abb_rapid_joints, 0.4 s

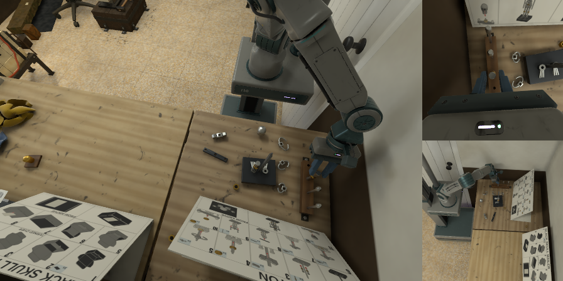R joints 21 38 64 117 107 -48 85, 529 205 922, 39 0 -92, 0 -100 0, 28. Torso joints 476. Base. Camera 760 -78 1526, -40 -11 -91, -21 98 -2
MoveAbsJ [21.5,38.2,64.3,117.1,107.4,-47.7,85.5], vmax, fine, tool0;
g_MoveTo 27.6;
Set_torso [476.2];
Set_base [0.0,0.0,0.0];

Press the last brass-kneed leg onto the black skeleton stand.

MoveAbsJ [21.3,38.2,64.2,117.0,107.5,-47.8,85.9], vmax, fine, tool0;
g_MoveTo 0.0;
Set_base [-0.1,0.0,0.0];
